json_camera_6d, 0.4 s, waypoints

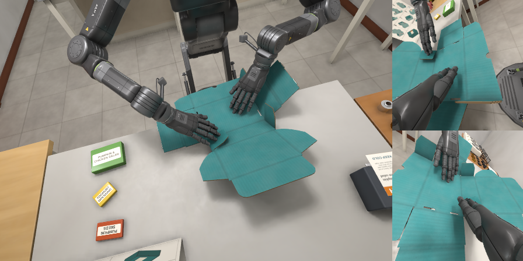R -25 5 736, 5 47 88, 99 8 -10, 29, tips 55 104 74, 27 143 97, 5 154 101, -17 145 97, -40 122 87. L 216 -153 804, 28 33 90, 65 -76 7, 31, tips 55 -104 74, 27 -145 95, 4 -154 101, -18 -146 97, -40 -123 86. Base. Camera 1467, -12 -47 -87
{"right": {"position": [-0.025, 0.005, 0.736], "rotation": [0.121, -0.880, 0.459, 0.991, 0.084, -0.101], "gripper": 0.029, "thumb": [0.055, 0.104, 0.074], "index": [0.027, 0.143, 0.097], "middle": [0.005, 0.154, 0.101], "ring": [-0.017, 0.145, 0.097], "little": [-0.040, 0.122, 0.087]}, "left": {"position": [0.216, -0.153, 0.804], "rotation": [-0.705, -0.566, 0.427, 0.651, -0.755, 0.074], "gripper": 0.031, "thumb": [0.055, -0.104, 0.074], "index": [0.027, -0.145, 0.095], "middle": [0.004, -0.154, 0.101], "ring": [-0.018, -0.146, 0.097], "little": [-0.040, -0.123, 0.086]}, "base": [0.000, 0.000, 0.000]}

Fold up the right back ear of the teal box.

{"right": {"position": [-0.018, 0.009, 0.736], "rotation": [0.121, -0.878, 0.462, 0.993, 0.113, -0.044], "gripper": 0.029, "thumb": [0.056, 0.104, 0.074], "index": [0.026, 0.143, 0.097], "middle": [0.005, 0.153, 0.102], "ring": [-0.017, 0.144, 0.097], "little": [-0.040, 0.124, 0.084]}, "left": {"position": [0.224, -0.153, 0.817], "rotation": [-0.712, -0.568, 0.413, 0.619, -0.785, -0.014], "gripper": 0.015, "thumb": [0.055, -0.104, 0.074], "index": [0.027, -0.144, 0.096], "middle": [0.004, -0.126, 0.123], "ring": [-0.018, -0.147, 0.096], "little": [-0.040, -0.123, 0.086]}, "base": [0.000, 0.000, 0.000]}
